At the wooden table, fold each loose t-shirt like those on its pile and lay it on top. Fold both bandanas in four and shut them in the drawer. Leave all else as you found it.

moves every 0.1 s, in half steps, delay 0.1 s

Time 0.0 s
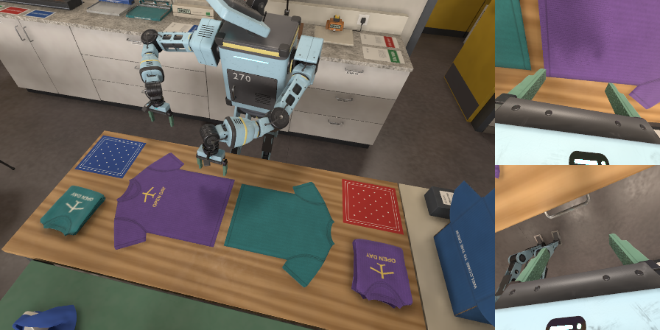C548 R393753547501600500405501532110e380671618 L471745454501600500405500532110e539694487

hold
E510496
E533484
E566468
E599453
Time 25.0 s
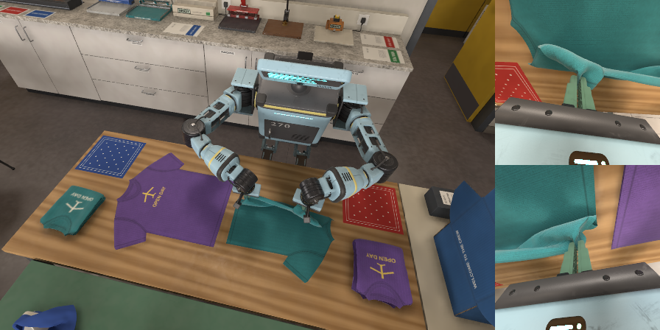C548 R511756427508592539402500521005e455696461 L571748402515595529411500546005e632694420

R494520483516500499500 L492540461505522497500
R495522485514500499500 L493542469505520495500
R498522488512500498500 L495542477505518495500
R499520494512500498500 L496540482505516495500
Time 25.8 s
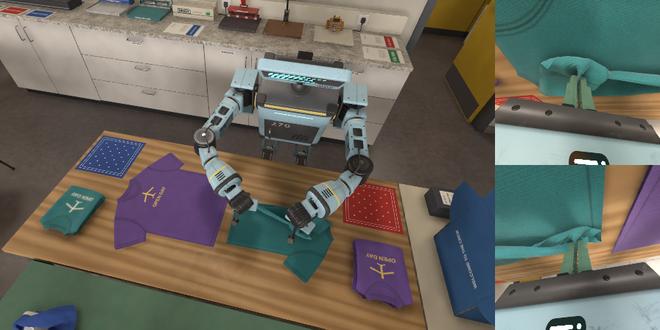C548 R510765423512582555402500521005e464703456 L569765393528591531426499567005e615701422

hold
R500500502 L500500500
hold
hold
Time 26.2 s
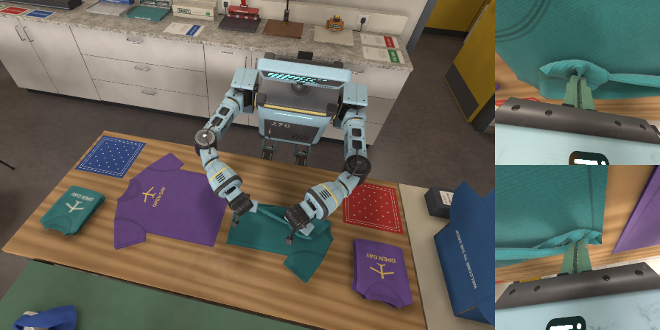C548 R510765423512582556402500521005e465704456 L569765393528591531427500568005e614702422

R502494502 L501490506502500498500
R504488507502500500500 L501476516503498495500
R506482511504500499500 L501466522505498495500e505472497
R506480511504500499500 L501462526507498494500e503462495
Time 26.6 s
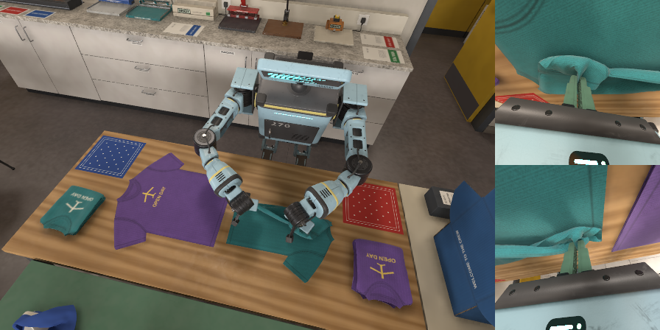C548 R511763424512581557402500521005e464703457 L569761396530589534426500567005e615699421

R507478513504500499500 L502458530507496492500e505462497
R508478519506500499500 L504458536509494492500e507462496
R510480520506500499500 L505458542510492492500e512456499
R511484524506500499500 L506462548510490492500e512456499
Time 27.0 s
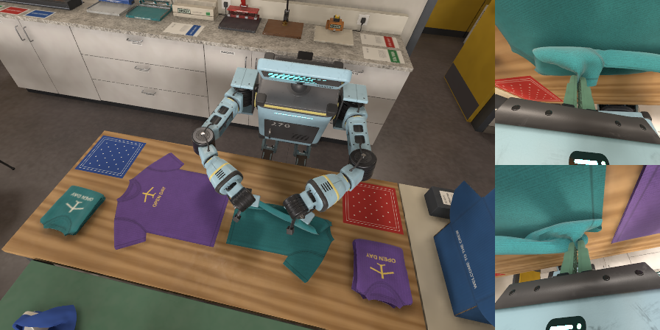C548 R513758428512579560402500521005e462702457 L570752404534585540423500564005e617690420

R510486527506500499500 L507468552510490492500e512462499
R508492529506500499500 L509476553511490494500e518476498
R510494527506500499500 L508482549511490494500e520486500
R509496523506500499500 L508486545509490494500e520496500
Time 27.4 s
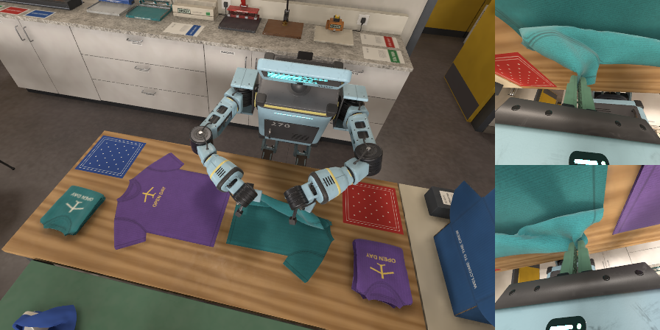C548 R515756434513576563402499521005e460701458 L572746416535580549418500558005e621684420

R506498519506500499500 L506488540507490494500e516500499
R505498515 L505492532507492496500
R502498510502500500500 L504494518
L501498506
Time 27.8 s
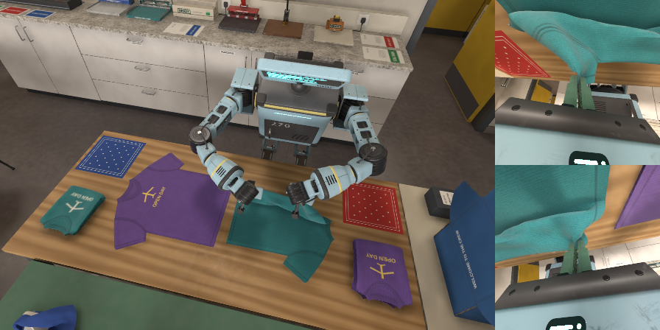C548 R516755437513575565402499521005e459702459 L573744422534577554415500553005e624684420

hold
hold
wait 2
L500500502500498500500
R501504504494500501500 L502504508494494501500
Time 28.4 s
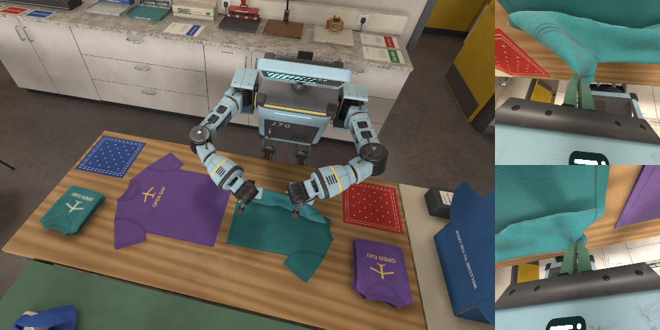C548 R516755437513574565402500521005e459702459 L573744423534577555415500553005e624684420

R502506508490500502500 L505508515490488502500
R500504510486500503500e482488510 L507510523487484505500
R501506512484500503500e478486513 L508512527485482505500
R501508514482500504500e480492512 L508514529483480506500
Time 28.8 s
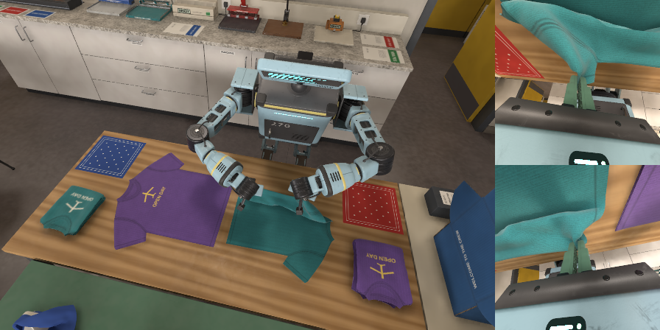C548 R516756439512581558402500521005e456700461 L574746427526583550410502543005e632682420

R501508514482500504500e479492515 L509516531483476506500
R501508514480500504500 L509516533481474506500
R501508516478500505500 L509516535479474507500
R502508518477500505500 L510516537477472507500
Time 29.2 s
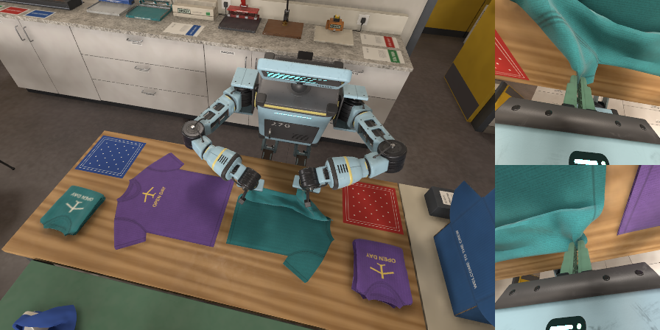C548 R516758443509589545402499521005e451698465 L576750435513590541403503525005e643680422

R500508518477500505500 L512518538477472507500e546480513
R500510518476500503500 L512522538479472507500
R499512516476500503500 L512526538478472505500
R500516518478502505500 L514532538478470501500
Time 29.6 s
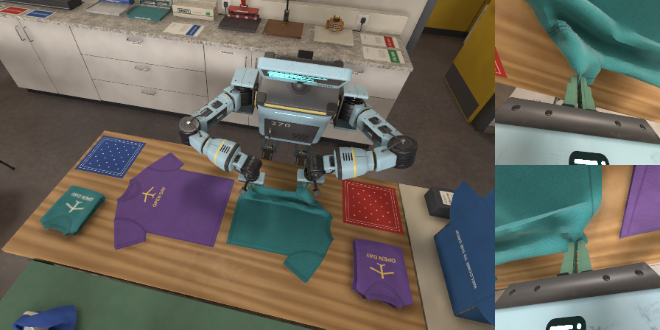C548 R516761447506596528402500521005e446697469 L579755443502597526400501503005e651677424

R500518518478502505500 L512532536477470499500
R498520519478500505500 L511534534479472498500
R498520519480500504500 L511534532483476497500
R498518519483500506500 L510532529485478499500
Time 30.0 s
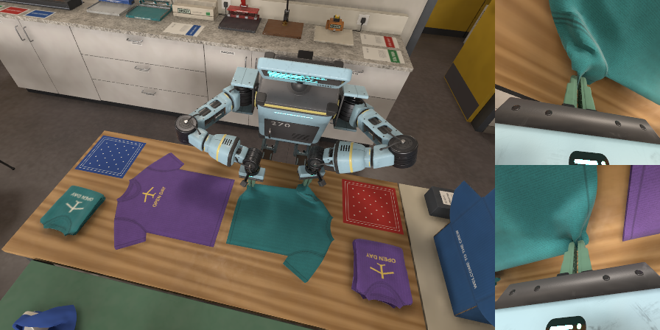C548 R516765451503599512402500521005e443698472 L581762451500599511402502482005e649678424

R499518515483500506500 L510528527485478499500e478506492
R499516513486500503500e497502503 L509524523487480499500e476508493
R498510511488500502500 L508518519489484498500
R499504506 L504510511
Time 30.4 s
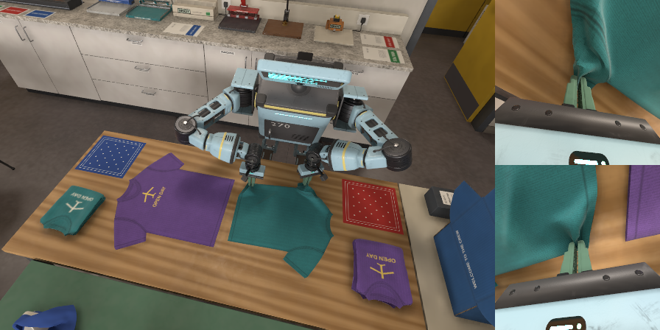C548 R516768454500600500402500521005e442699472 L583767456500600501405500468005e645680423

R501504504
hold
hold
R500500500500500500540 L500500500500500500540
R500500500500500500540 L500500500500500500540
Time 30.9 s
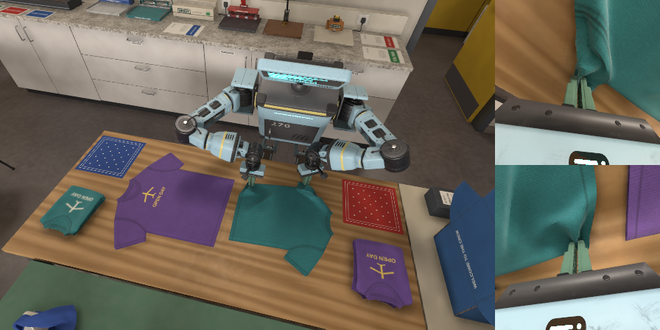C548 R516768454500600500402500521005e443699472 L583768457500600500405500468005e645681422

R500500500500500500540 L500500500500500500540
R500500500500500500527 L500500500500500500528
hold
hold
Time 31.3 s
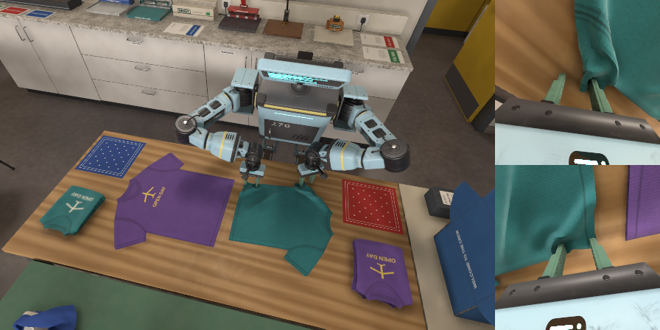C548 R516768454500600500402500521051e442699472 L583768457500600500405500468050e645681422

hold
hold
R498482500500492500500 L500484498500506498500
R498466500500486500500 L502468498500514498500
R498464500500482500500 L502464498500518500500
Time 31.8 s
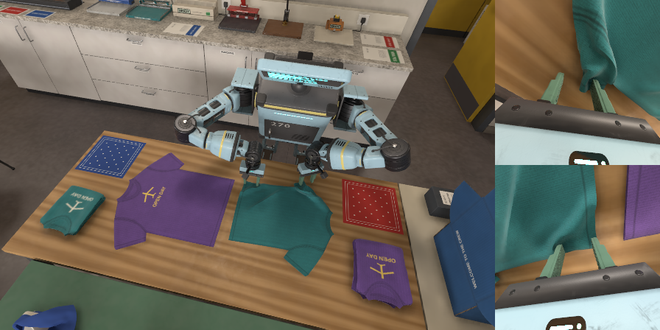C548 R516764454500600500401500516051e442697473 L583765457500600500404500473050e645678423

R496472501500480500500 L501470496500518502500
R496482499500478500500 L501480496502520502500
R498490498500478500500 L502490498502524500500
R498496498500476500500 L501494496502526500500
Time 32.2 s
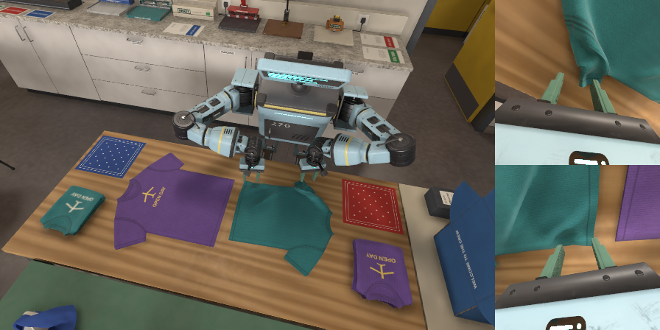C548 R515760454500600500400500500051e441694473 L584760456499600501401500488050e647674424

R496498499500472500500 L501496496502528502500e507492503
R496498499500470502500 L501496496502528502500
R498498498500470502500 L503496495502530502500
R498498498502470500500 L503498497504530501500
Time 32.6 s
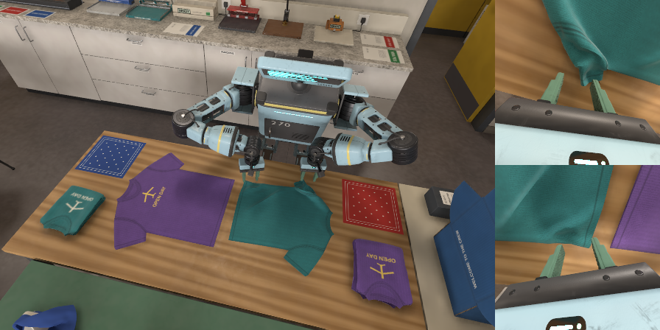C548 R514760454500600500403500477051e441693474 L584759455499600503401499511050e649673425

R495496497500468500500 L503494495502532502500
R496496499500466500500 L503494495502534502500
R496496499500466500500 L503496495502534502500
R495498497500466500500 L503496495502532502500e507488505
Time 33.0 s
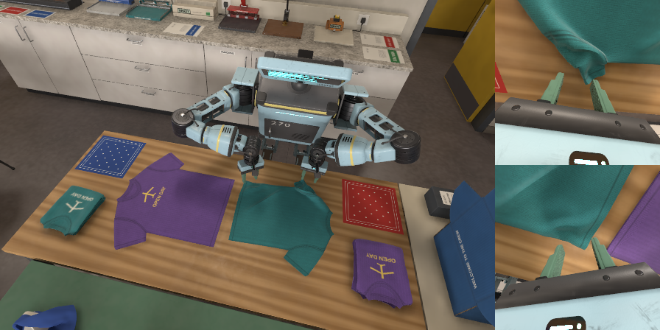C548 R513759454500600500412500453051e440692475 L585758454499600506406497535050e652672426

R495498497500466500500e498490500 L503494495504534501500
R496496499500466500500 L503494495504534501500
R495494497500466500500 L503492493502532502500
R496500501500466502500 L503498495502534502500
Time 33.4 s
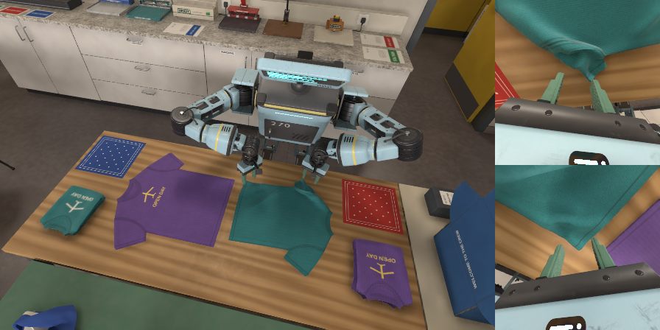C548 R512758453501600500427500432051e439690475 L586757453499600509418494558050e653670427

R498496498500468500500 L503494493502534502500
R498496498500468500500 L503496495504532501500
R495498497500470500500 L503496495502530502500
R495498497500470500500 L503496497502528502500
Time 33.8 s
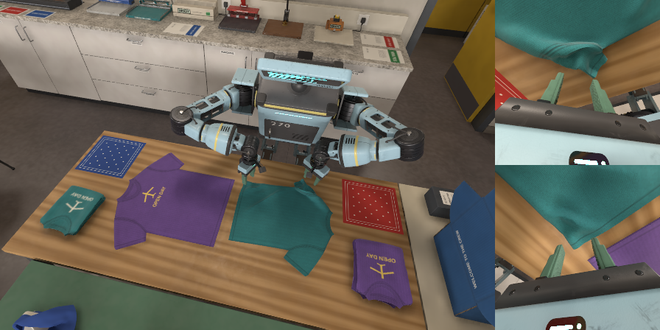C548 R512757453500600500446500416051e439690476 L586756452500599511436492576050e654670427

R496498499500472500500 L503496495502526502500
R498498498500474502500 L503496495502526500500
R498498498500476502500 L502496498502524500500
R498498498500478500500 L502496498502522502500
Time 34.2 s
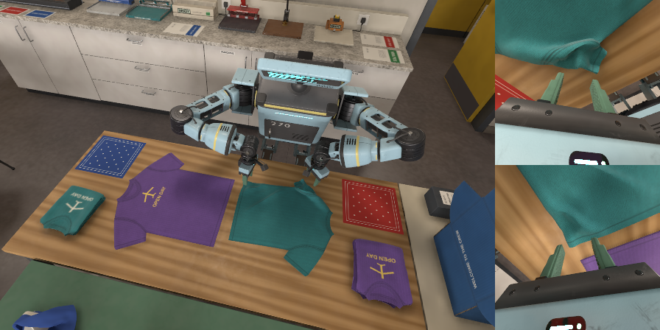C548 R511757452500600500464500407051e439689476 L587755451502599512452490587050e655671427

R498498500500480500500 L502498498502520502500
R498498500500482500500e500488500 L502498498502518500500
R498498498500486500500 L502498498502514500500
R498498498500492500500 L502498498500508500500
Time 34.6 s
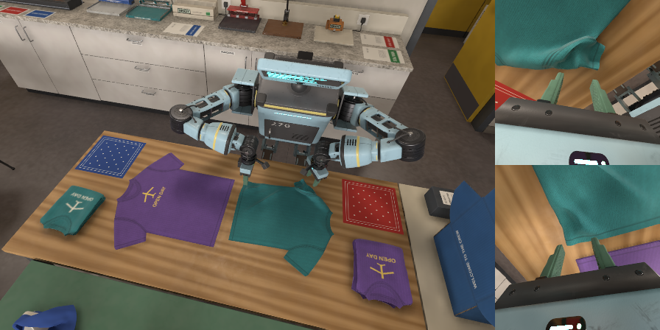C548 R511757452500600500478500403051e438688476 L587754450503599514464488593050e655671427

hold
hold
R500506502500500500486 L493506504498502500486
R503512505 L485512507495504503500e474498493
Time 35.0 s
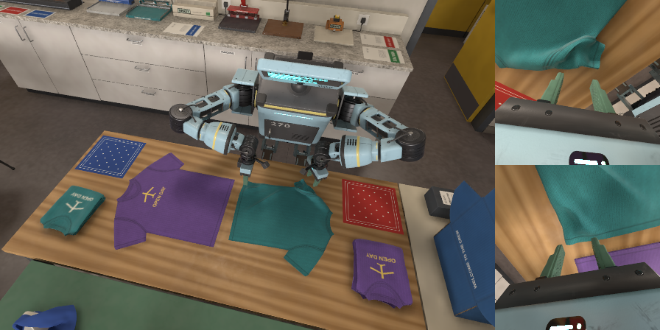C548 R510757452500600500479500402049e438688476 L587754450503599513466489593050e654671427

R504518507 L480516510493504504500
R504520507 L478516511490506502500
R503522505 L474520514490506502500
R503522505 L472522514491506504500
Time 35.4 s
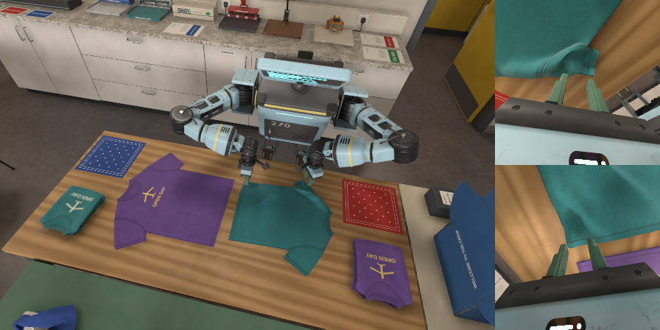C548 R511761454500600500479500402037e439690476 L582758453502600506470495595036e646672424

R503524505 L474526512491506504500
R503524503 L479530508492506502500
R502524500 L487532505494504501500
R500522500 L495532503
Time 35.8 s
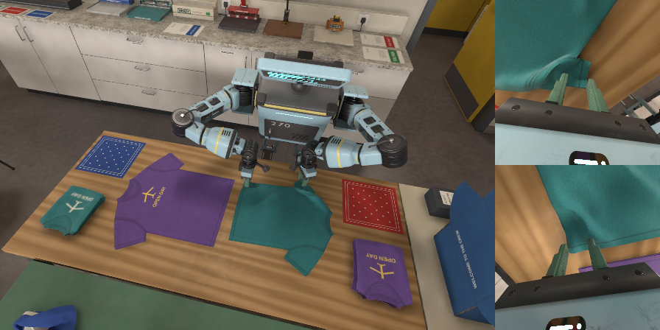C548 R512766455500600500479500402037e439694475 L577765455500600500474500597036e638676422

R500518500 L498528502
R500514500 L500522500
R500508500 L500512500
Le498496498
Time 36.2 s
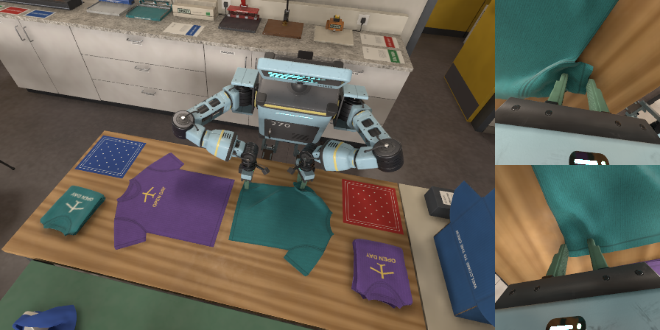C548 R512769455500600499479500402037e440695475 L577769455500600500474500597036e637679421

hold
hold
hold
R500504500500500500490 L502506500500500500490
R500504500500500500490 L502506500500500500490
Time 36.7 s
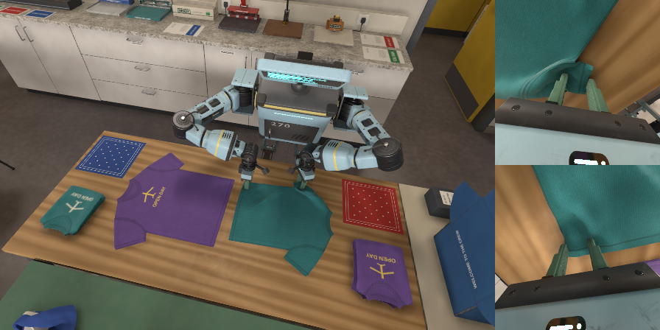C548 R512769455500600499479499402037e440695475 L577769455500600500474500597036e637678421

R500504500502500500490 L502506498500500500490
R500504500502500500490 L502504498500500500490
R500504500500500500490 L500504498500500500490
R500504502500500500490 L500506498500500500492
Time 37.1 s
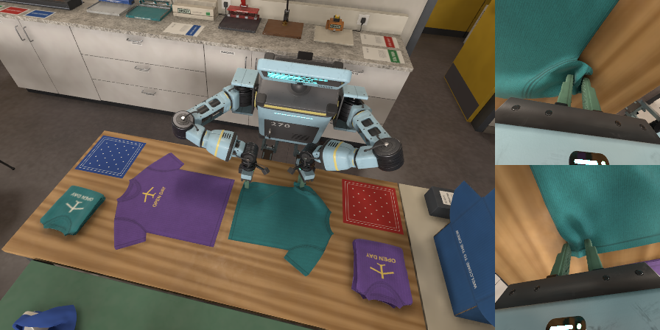C548 R512769455500600500479500402027e440695475 L577769455500600500474500597014e637678421

L500506498500500500493
R500504500502500500490
R500504500502500500492
R498504500500500500495
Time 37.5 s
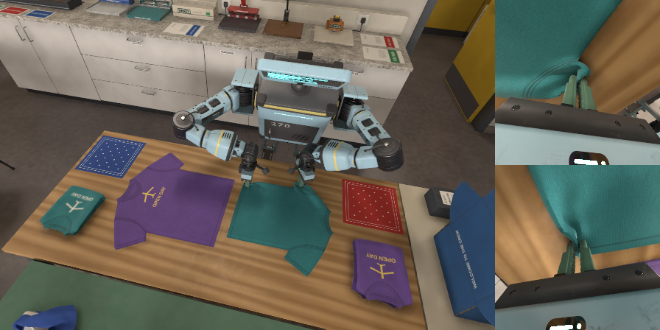C548 R512769454500600500479500402008e440695475 L577769455500600500474500597007e637678421

hold
hold
hold
R500498500504500499500 L502492498502504500500
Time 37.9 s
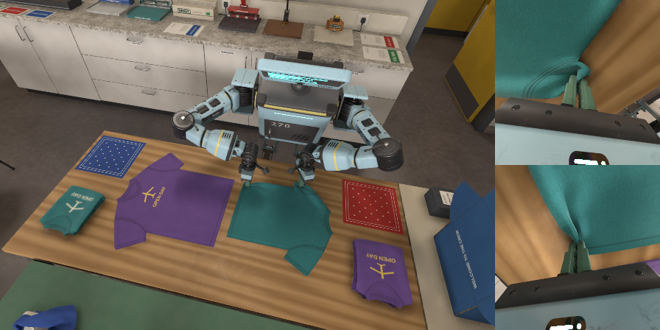C548 R512769455500600499479499402004e440695475 L577769455500600500474500597007e637678421

R500492500508500498490 L502478498504508499500
R500488498508500498500 L499470496506512499500
R500488498508500498500 L501466494506514499500
R497488497510500498500 L499464488508514498500
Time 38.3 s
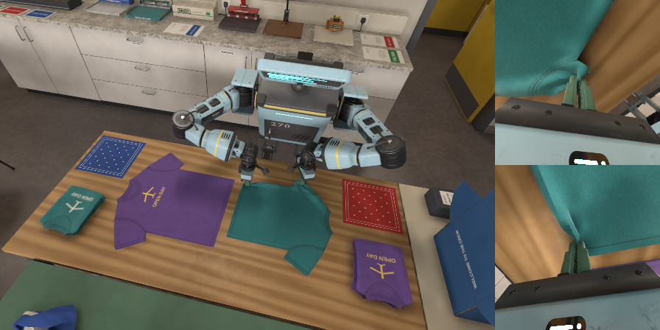C548 R512767454501600505479505402004e440694475 L577763454501600504482496598006e639674422

R497486495512500498500 L499464484508516498500
R498486492512500498500 L495462478508518500500
R498486490512500498500 L496462472510518500500
R497486486512500498500 L496462464510520500500
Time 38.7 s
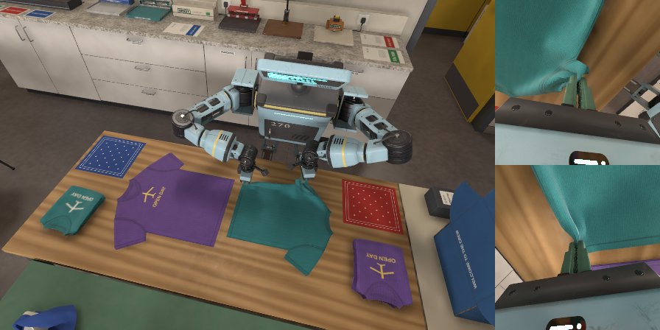C548 R511764453503599513479514403003e440693475 L576754449502599511495490599006e644670424

R497488484514500497500 L495466458512520499500e511488506
R495490485514500497500 L494470452512520499500
R494490483514500497500 L493474446511522502500
R496492480514500497500 L492482444513522501500
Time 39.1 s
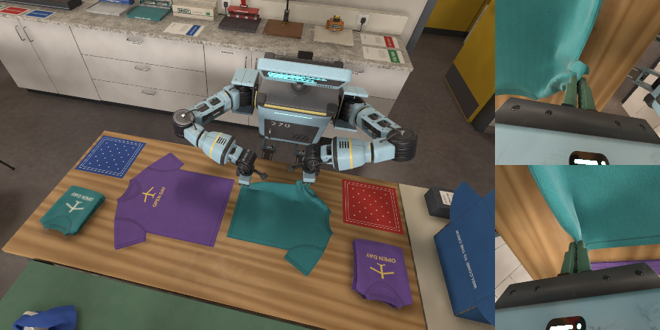C548 R510761449505597523480524405003e441692473 L575747439504598519511481598006e646669425

R496492480514500497500 L493486446511520502500
R497496486 L495492466507514503500
hold
hold
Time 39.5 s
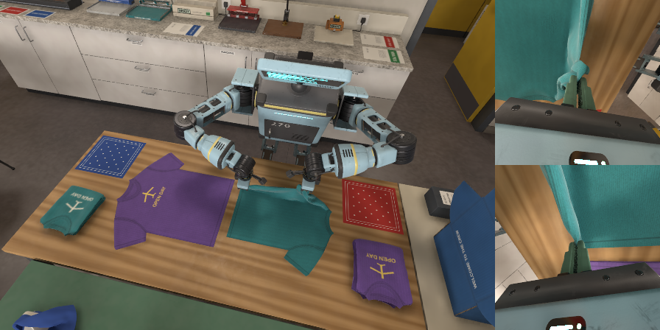C548 R509760446507596529480530407003e443693472 L574745431505597524521475595006e646672424

L500500500
R500500500502500500500
hold
hold
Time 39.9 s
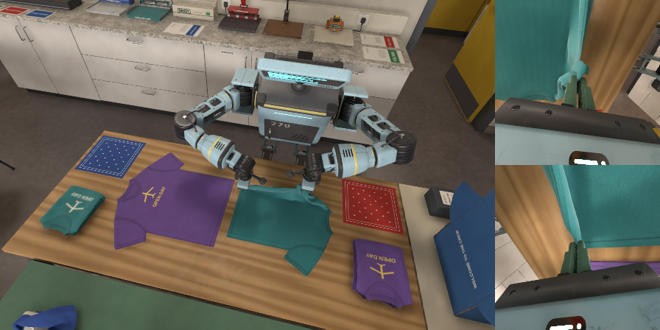C548 R509760446507595529480530407003e443693471 L574745431505597524521476595006e646672424

R498500492506500499500 L497502474504510501500
R494500483512500498500e512496487 L493504448511518502500
R493502477516500497500 L493510440513520503500e478518490
R493502479514500497500 L493518446513522503500
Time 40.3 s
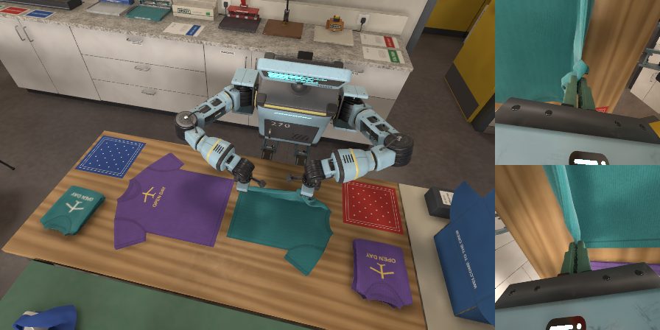C548 R508760443508593536480537409003e445692469 L573747422506595529531470590006e643675423

R497504484514500497500 L494522452511522504500
R497506486514500497500 L493526457511520506500
R497510486512500498500 L496532462511518506500
R498510488512500498500 L497536468509516504500
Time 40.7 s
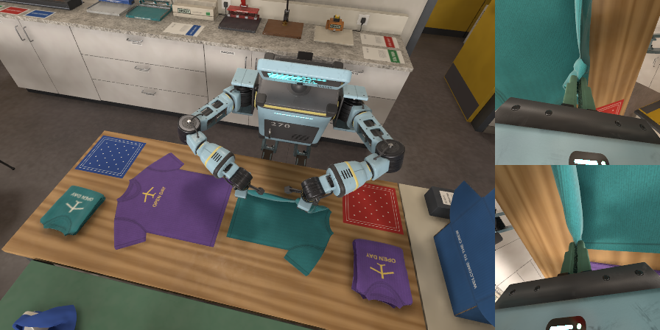C548 R508762439510589545481546413003e448695466 L572752413508592537546463581006e637682421

R498510492512500498500 L497534476509516504500
R499510494510500498500 L496534482509516504500
R497512497510500498500 L497534486507514505500
R500512498508500498500 L498532490507512505500e482520500
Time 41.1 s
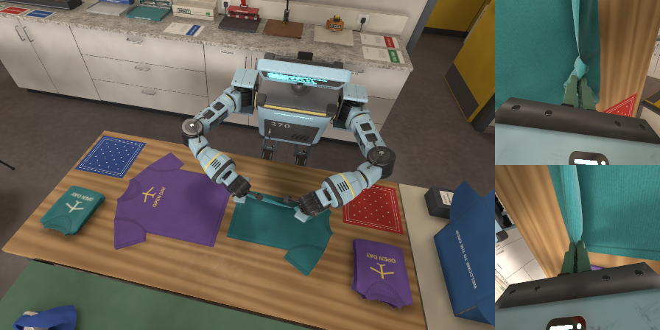C548 R507764438512584552482553417003e451698464 L571760408509590543556460572006e632690420

R500510498508500500500 L499528494507510505500
R500506498506500499500 L500524498505508505500
R500504500504500499500 L502516500502506502500
L500504500
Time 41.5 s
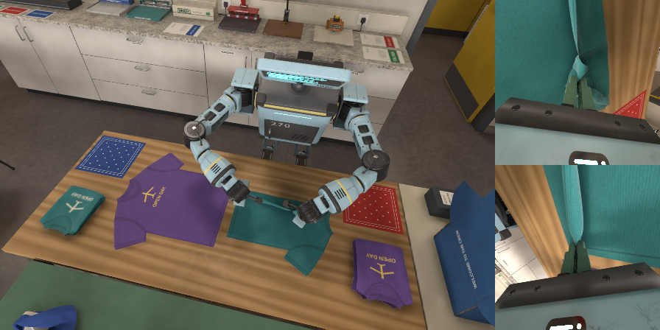C548 R507765437512582556483557420003e453699463 L571765407510588546562459567006e629693420

L498500500500500500500
L500500500
hold
hold
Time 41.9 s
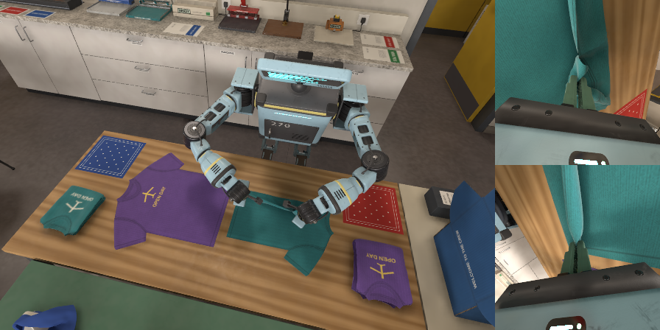C548 R507765437512582556482557420003e453699463 L571765408510588546562459567006e629693420

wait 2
R500500500500500500523 L500500500500500500521
L500498500
R500496498 L500496498
R499496494 L499496494
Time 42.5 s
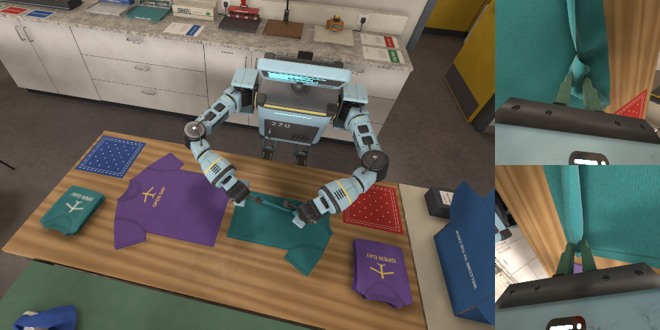C548 R507765437512582556482557420026e453699463 L571765407510588546562459567027e629693420

R498498490 L500498490
R495498478496500501500 L498498482498500500500
R493496465492500502500 L498498472496500501500
R491494457486500503500 L498496462492500502500
